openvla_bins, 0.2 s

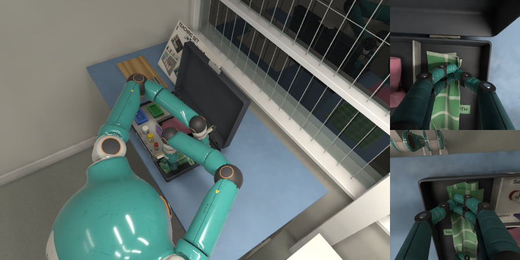R -114 161 1242, -8 59 80, -54 -70 46, 0, tips 0 -6 145, 12 6 147, -12 3 146. L 44 83 1317, 15 45 88, 54 71 -45, 0, tips 0 7 145, 12 -5 146, -12 -5 147. Base. Camera 1129, 7 -60 -80

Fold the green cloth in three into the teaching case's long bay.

128 128 128 128 128 128 0 128 128 128 128 128 128 128 128 128 128 128 128 128 128 128 0 128 128 128 128 128 128 128 128 128 128 128 128
